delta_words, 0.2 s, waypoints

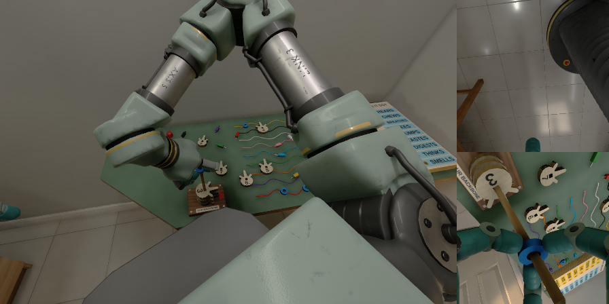R -70 410 281, 32 87 37, 56 -49 67, 21, tips 0 -19 131, 16 9 132, -16 9 132. L -380 258 55, 0 100 0, 83 0 56, 142, tips 0 82 147, 71 -41 147, -71 -41 147. Base. Head -34 50. Camera 597, 0 77 64, 100 0 0

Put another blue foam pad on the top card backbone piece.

R down 33 tipaway 4 tipright 4 close 15t500502500i497498498m504497498 L right 0 tipaway 0 B500500500
